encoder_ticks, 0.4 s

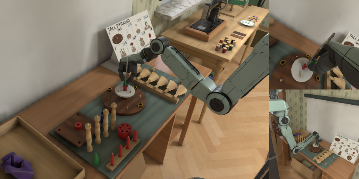R joints 1 10 103 11 -74 -2, 646 57 128, 3 16 -99, 100 7 5, 8, tips 20 37 149, 22 73 150, 8 54 76, -13 51 68. Torso joints 703. Base. Camera 30 777 821, 48 -62 -62, -75 -66 8
2059,2164,3224,2172,1201,2030,8,20,37,149,22,73,150,8,54,76,-13,51,68,703,0,0,2048

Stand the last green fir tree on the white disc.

2062,2167,3232,2173,1190,2030,15,19,32,149,20,80,150,8,53,87,-13,49,79,703,0,0,2048
